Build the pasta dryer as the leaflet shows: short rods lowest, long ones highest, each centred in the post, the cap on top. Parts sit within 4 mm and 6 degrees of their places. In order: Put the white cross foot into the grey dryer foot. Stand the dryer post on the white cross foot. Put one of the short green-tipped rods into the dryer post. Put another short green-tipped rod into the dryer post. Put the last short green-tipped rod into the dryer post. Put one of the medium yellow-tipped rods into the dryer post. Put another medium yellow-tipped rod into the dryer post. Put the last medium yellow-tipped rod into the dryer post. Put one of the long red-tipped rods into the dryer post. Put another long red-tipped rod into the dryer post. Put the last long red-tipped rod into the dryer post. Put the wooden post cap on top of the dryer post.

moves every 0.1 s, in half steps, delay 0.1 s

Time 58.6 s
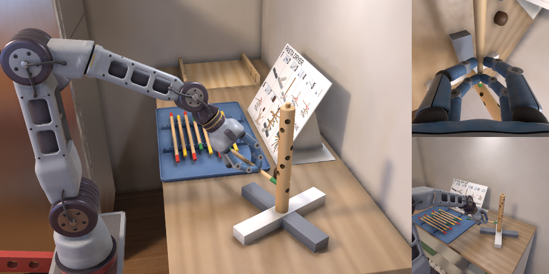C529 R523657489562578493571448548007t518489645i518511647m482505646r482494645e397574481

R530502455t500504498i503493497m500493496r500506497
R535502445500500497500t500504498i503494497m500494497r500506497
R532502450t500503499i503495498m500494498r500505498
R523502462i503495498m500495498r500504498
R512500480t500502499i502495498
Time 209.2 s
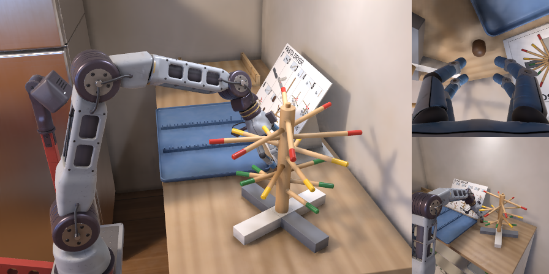C529 R546666515552584484530500595050t518467647i518533647m482533646r482467647e428591492

R512520495498502501500t500504500i500496500m500496500r500504500
R515536493t500506499i500492499m500492499r500508499
R518544493498502501500t500501500i500499500m500499500r500501500
R512540495t500502500i500497500m500498500r500502500
R503530497t500499500i500501500m500501500r500499500
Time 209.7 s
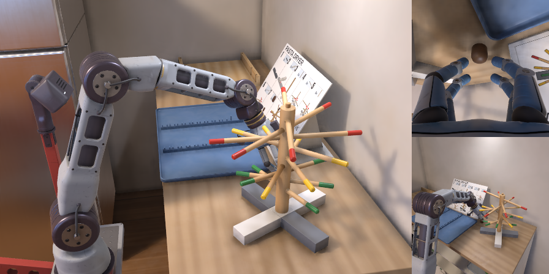C529 R549675514550585482532501595042t518471646i518529647m482529646r482472646e433593494

R500514500
R500506500
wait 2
Rt500501500i500498500m500499500r500501500
R500500497t500505500i500495500m500496500r500504500
hold
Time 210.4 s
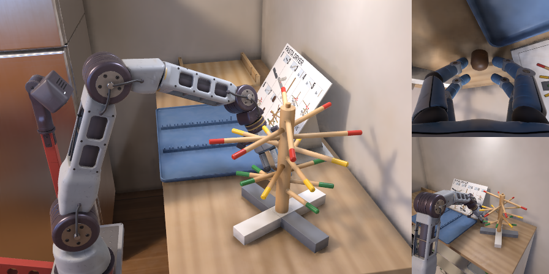C529 R549677514551584482532501595042t518471646i518529647m482529646r482471646e434594494

Rt500505500i500495500m500496500r500504500
Rt500505500i500495500m500496500r500504500
Rt500504500i500495500m500496500r500504500
Rt500505500i500495500m500496500r500504500
Rt500499500i500501500m500496500r500504500
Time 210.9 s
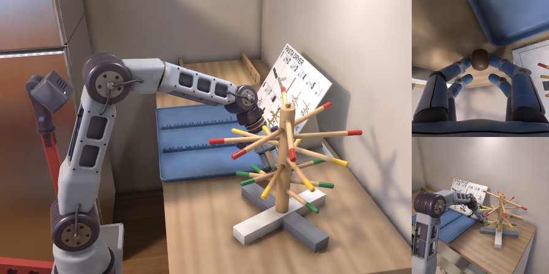C529 R549677513551584482532501595029t518478647i518523647m482523646r482477646e434593494

Ri500501500m500496501r500504501
Rm500496500r500504500
Rm500496500r500505500
Rm500495500r500506500
Rm500495500
